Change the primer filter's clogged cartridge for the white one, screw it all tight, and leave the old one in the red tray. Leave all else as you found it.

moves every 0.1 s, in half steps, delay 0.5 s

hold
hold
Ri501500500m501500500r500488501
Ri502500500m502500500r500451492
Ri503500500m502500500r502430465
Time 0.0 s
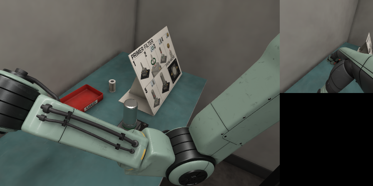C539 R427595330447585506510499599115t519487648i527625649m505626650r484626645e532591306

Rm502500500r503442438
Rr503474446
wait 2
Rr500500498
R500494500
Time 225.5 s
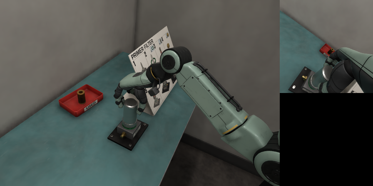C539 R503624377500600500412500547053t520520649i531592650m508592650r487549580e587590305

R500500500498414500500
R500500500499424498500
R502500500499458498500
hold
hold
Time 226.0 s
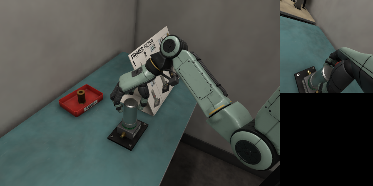C539 R502624377500600500401500483053t520520649i531592650m508592650r487549580e578590316

hold
hold
R498500501t500501500i500499500m500499500
R498500501500502500500t500504500i500496500m500495500
R500500500t500505500i500495500m500495500
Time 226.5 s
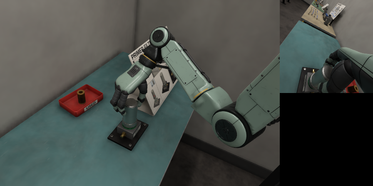C539 R503624377500600500418500443053t520520649i531592650m508592650r487549580e570588329

R502500499500504500500t499500500i500495500m500495500
R500500500500504500500t500499500i500499500m500499500
R500500500500510500500t502516497i499493499m500493498r500500498
R500500500500542500500t503534492i499486497m499485495r500500496
R500500500500576500500t505545485i498480494m499480492
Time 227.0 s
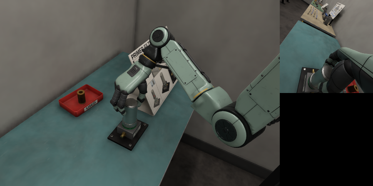C539 R502624378500600500417500444049t520521649i531590650m508589650r487549580e570588329

R500500498500584500500i498480495m499481493r500500497
R499500498502580500500t505544485i497478494m500479493r500500497
R499498498502574500500r500500497
R499498498502568500500r500500497
R498500500502564500500t507544485r500501497
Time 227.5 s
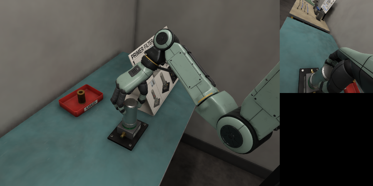C539 R503624378500600499406500465043t519524648i531587650m508586649r487549577e573589325

R498500500502560500500
R498500500502556500500r500501497
R498500500502556500500
R498500500500556500500
R498500500500556500500t508544484r500501498
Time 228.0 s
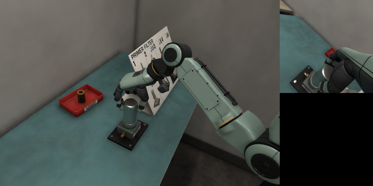C539 R503624378501600499407501536043t517524648i531586649m508586649r487549572e584590309

R496500499502556500500
R496500499500558500500
R496500499500562500500
R496500501500566498500
R496500501500570498500
